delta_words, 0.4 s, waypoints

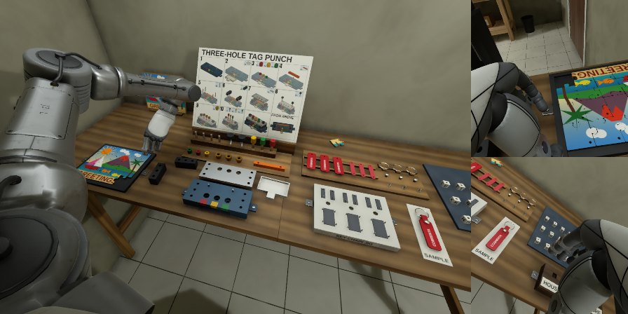R 577 335 93, 0 100 0, 34 0 94, 104, tips 9 -10 133, 25 112 135, 7 113 135, -11 113 131. L -311 484 590, -42 91 4, 7 -1 100, 30, tips 14 -19 122, 16 -83 124, 7 -47 80, -11 -43 71. Base. Head 28 42. Camera 1385, 0 67 74, 100 0 0

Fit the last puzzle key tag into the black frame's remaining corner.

R right 1 down 1 away 1 tipaway 0t500500500i500500500r500500500 L right 98 up 27 away 4 tipaway 1 ccw 34 tipright 4 close 1t500500500i500500500m500500500r500500500 B500500500
